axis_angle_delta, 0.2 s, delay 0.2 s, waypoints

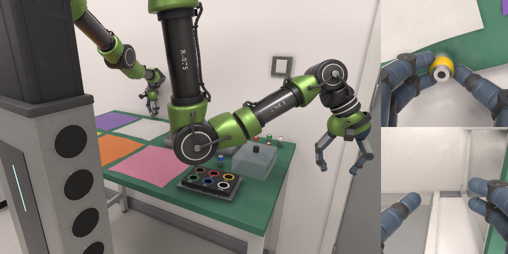R 340 -541 152, 0 0 -100, -17 98 0, 49, tips 0 -34 146, 12 33 147, -12 33 147. L 701 441 36, 0 0 -100, 29 96 0, 15, tips 0 16 145, 12 -18 147, -12 -14 146. Base. Camera -339 -539 469, 78 53 -35, 56 -83 0

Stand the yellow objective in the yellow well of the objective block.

right position: 0.0 0.0 0.0; gripper: 4.9; thumb: 0.0 0.0 0.0; index: 0.0 0.0 -0.1; middle: 0.0 0.0 -0.1
left position: 0.0 -0.1 1.3; rotation: 0.05 -0.33 -0.94 0.6; gripper: 0.1; thumb: 0.0 -0.9 -0.3; index: 0.0 0.9 -0.3; middle: 0.0 0.7 -0.2
base: 0.0 0.0 0.0
